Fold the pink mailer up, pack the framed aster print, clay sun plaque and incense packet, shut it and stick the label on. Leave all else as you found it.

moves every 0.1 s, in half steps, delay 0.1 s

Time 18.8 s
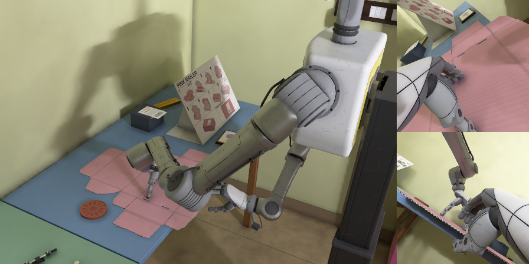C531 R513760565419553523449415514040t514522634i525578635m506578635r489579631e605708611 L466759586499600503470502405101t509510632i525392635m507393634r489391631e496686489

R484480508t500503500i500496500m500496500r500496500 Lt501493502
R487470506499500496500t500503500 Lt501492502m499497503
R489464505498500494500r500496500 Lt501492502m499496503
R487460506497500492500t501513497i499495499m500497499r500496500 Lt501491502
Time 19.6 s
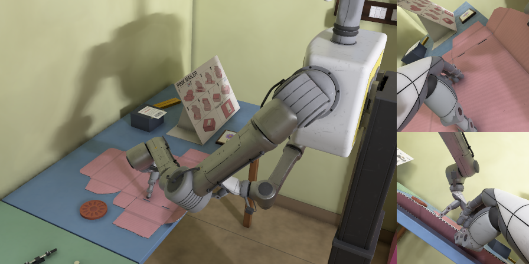C531 R507749568425563521439422517012t516536633i524562633m506566634r489567631e607706619 L465759585499600503471503404100t509509633i525392635m507392635r489391631e496686488

Rt498491503i501509503m500505502r500504500
Rt498491502 Lt502489502
Lm498496501
hold
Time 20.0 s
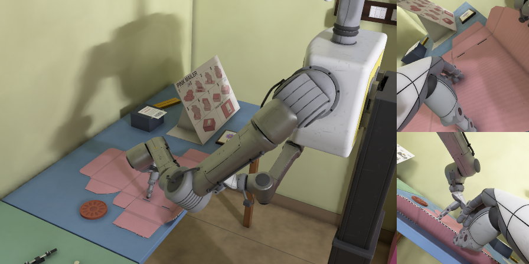C531 R505746569428567520436425518026t515527635i525570635m506570635r489570631e607705621 L465758585499600503470503405100t509508633i525392635m507392636r489391631e496686488

R493502504501500497500t500503500 Lt502489502
R477494513499500491500t501505500e488496511
R462486523496500486500t501506499e481492518 Lt502488502m497496501
R453486527494500484500t501508499
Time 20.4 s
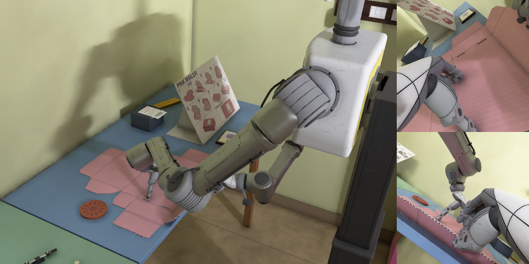C531 R504745569430568520434427518030t514524635i525570635m506570635r489571631e606705621 L465759585499600503470503405100t509507633i525392635m507391635r489391631e496686488

R448488527496500486500t502509499
R447492528498500487500t502509499 Lt502488503
R448500527497500488500t502509498
R452508525497500488500t502508498 Lt502487503
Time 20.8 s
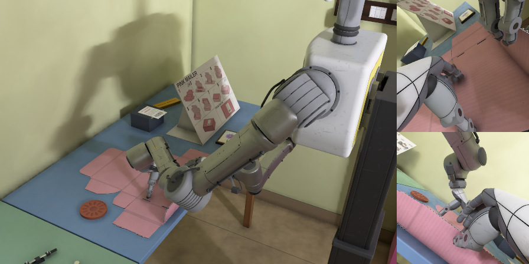C531 R496742573437576517427434520026t515527635i525570635m506570635r489571631e602703624 L465759585499600503470503405100t509507633i525392635m507391635r489391631e496686488

R455516523496500486500e468492507
R458518523496502486500t501507498e467490505
R460518522497502488500
R472514516499500491500t501506499 Lt502487502m497497502
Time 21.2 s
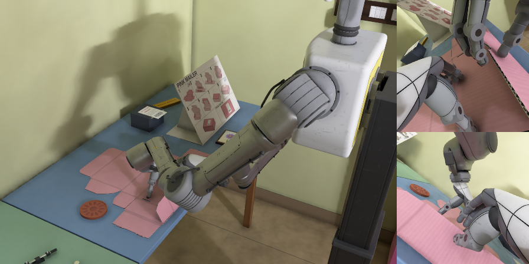C531 R486745578446583515420444522023t515531634i525570635m506570635r489571631e595702625 L465759585499600503470503405099t509507634i525392635m507391635r489391631e496686488

hold
R496506505500500500500
R498504504t501503500 Lt502486502
R514492496501500502500
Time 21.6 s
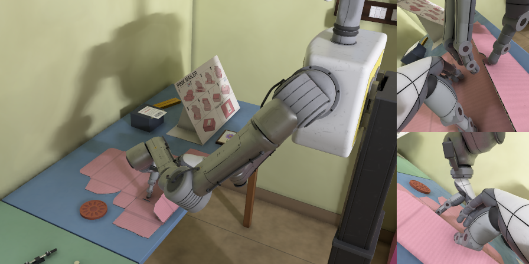C531 R483746580449585514418447523021t516533634i525570635m506570635r489571631e593701625 L465758585499600503470503405099t509507634i525392635m506391635r489391631e496686488

R535478484501500504500t500502500
R547474476501500504500t500501500e533508499
R550478474501502504500t500499500e532508498
R552486473
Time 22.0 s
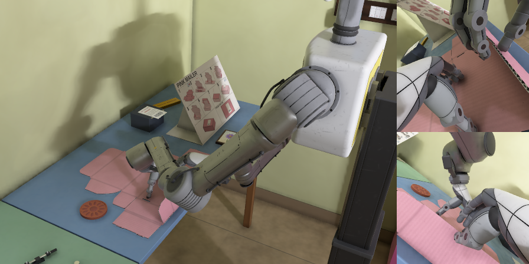C531 R490741576447583515420445522020t516534634i525570635m506570635r489571631e598702626 L465758585499600503470503405099t509507633i525392635m506391635r489391631e496686488

R554492476t500499500
R559488506494508492500t499495500i500504500m500504500r500504500 Lt502485503
R562482543489518483500t498491500i500507500m500507500r500507500e557502513
R564480563487524480500t498488500i500510500m500510500r500510500e555498518
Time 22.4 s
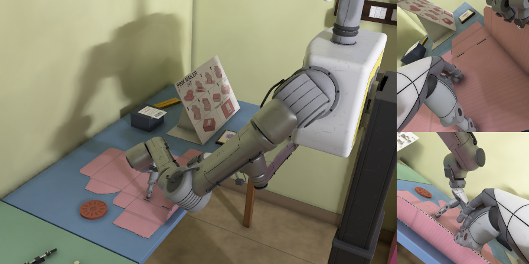C531 R503738573448584515420446525023t516532634i525571635m506571635r489572631e607704625 L465758585499600503470503405099t509507633i525392635m506391636r489391631e496686488

R563482566487526480500t498488500i500511500m500511500r500510500e558496514 Lm498498501
R565492562487526480500t498489500i500511500m500511500r500511500e560494511
R569504560488524479500t498489500i500511500m500511500r500511500e562494509
R573516555489522481500t498491500i500509500m500509500r500510500e566492509
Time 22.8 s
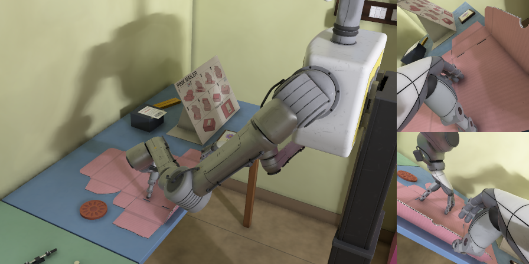C531 R518734586463592513419461545051t513518634i525584635m506585636r489585631e620703628 L465758585499600503470503405099t509507634i525392635m507391635r489391631e496686488

R575522551488522482500r500506500e568490508
R575524551488522482500e565486507
R571524549491522482500e560484508 Lm497498501
R546518532495514489500
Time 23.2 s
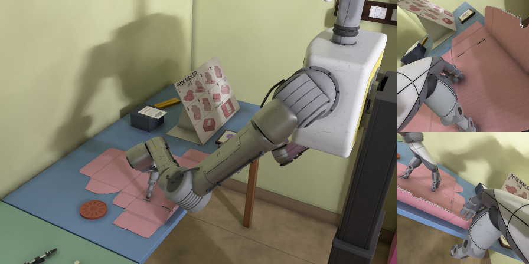C531 R533737596476597509423475558068t512509634i525593636m506593636r489594632e635700631 L465759585499600503470503405099t509507634i525392635m507391635r489391631e496686488

Lt502486502
hold
hold
hold
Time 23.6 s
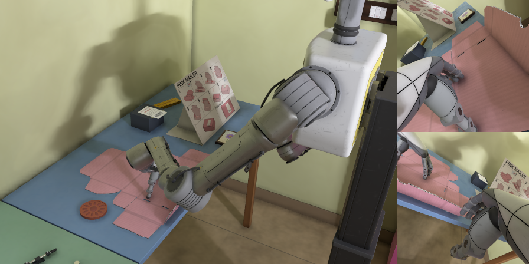C531 R542740601483598508426482565068t512509634i525593636m506593636r489594632e640699632 L465759585499600503470502405100t509507633i525392635m506391635r489391631e496686488

hold
Lt502485503m498499502
R492504503
R489504502
hold
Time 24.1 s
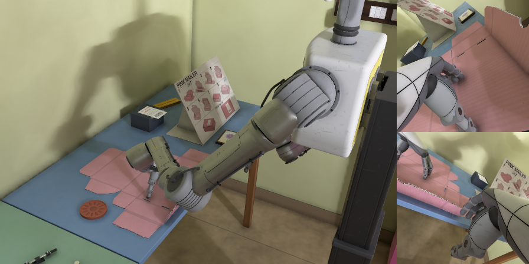C531 R541740601483598508426482565068t512509634i525593636m506593636r489594632e640699632 L465759585499600503470502405100t509507634i525392635m506391635r489391631e496686488

hold
hold
R494526502
R492550503
R493552504e499502498
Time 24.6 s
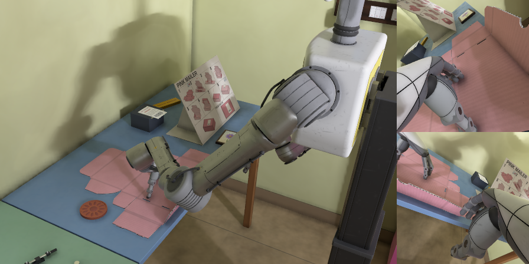C531 R541741601483598508426482565068t512509634i525593636m506593636r489594632e639699631 L465759585499600503470503405099t509507634i525392635m506391635r489391631e496686488

R495546503e497500499
R495542503e496502498
R491538504499502498500e494504494
R473522511499506498500e480508492
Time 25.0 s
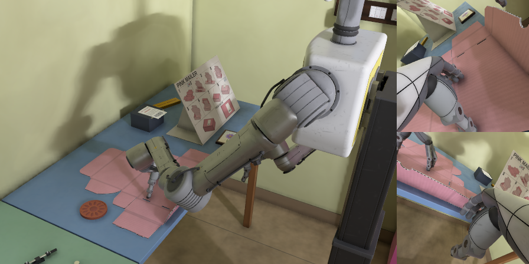C531 R540753601483598508426482565068t512509634i525593636m506593636r489594632e639700630 L465759585499600503470503405099t509507634i525392635m507391635r489391631e496686488

R457506519500512500500e466512489
R452496525500516500500
R452490529500518500500 Lt502485502
R452488529500518500500
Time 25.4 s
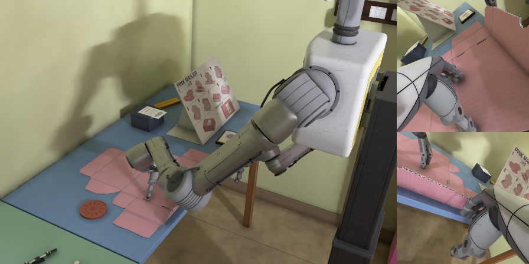C531 R533755605484598509432482571068t512509634i525593636m506593636r489594632e633702628 L465759585499600503470503405099t509507634i525392635m507391635r489391631e496686488

R453488527500516500500e455510489
R448490520500514500500e450508490
R445490511500512500500i500502500e446510483
R443492502500510500500e445510479
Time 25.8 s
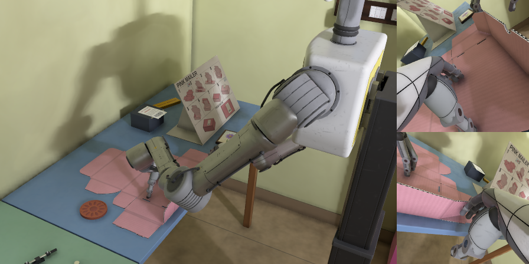C531 R523752610485598511441482579068t512509634i525592636m506593636r489594632e623704625 L465759585499600503470503405100t509507633i525392635m507391635r489391631e496686488

R445494493500508500500t500501500i501499500m500498500r500499500e447508478
R454496485502500499500t500504500i500499500m500499500r500497500 Lm497499502
R462498479502492499500t501513499i500494499m500496499r500495500
R473500482499490498500t502527496i499486499m500492499 Lt502484503
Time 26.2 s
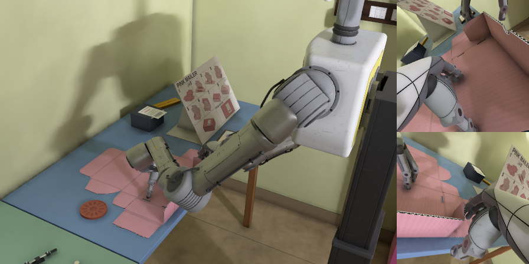C531 R512751609485598512445482582066t512510634i525591636m506592636r489593632e612706621 L465759585499600503470503405100t509507633i525392635m507391635r489391631e496686488

R480498484497488499500t502531494i500482498m500489499r500495500
R486500490497486499500t501522495i500484498m500489499r500493500
R488500493499486498500t498486502i501504501m500498501r500495500
R488498493499486498500t496479503i501509501m500502501
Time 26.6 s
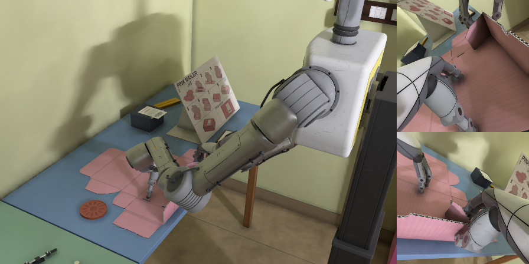C531 R508750605485598510438483577027t516535631i524575634m506581634r489586632e609706621 L465759585499600503470503405099t509507633i525392635m506391635r489391631e496686488

R489498491496486498500i501507502m500501501r500497500
R490502492496486498500t499496500
R491502494497486499500t501504500i500501500r500498500e496492522
R494500494499486498500t501507500i500500499m500497500r500497500
